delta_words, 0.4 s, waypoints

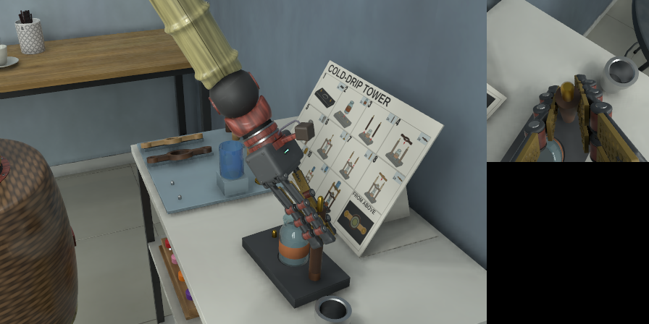R 127 529 715, 53 78 -33, -50 -3 -87, 19. Base. Camera 664, -1 48 88, 100 2 0

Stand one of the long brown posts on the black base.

R down 5 tipaway 1 open 16 B500499500
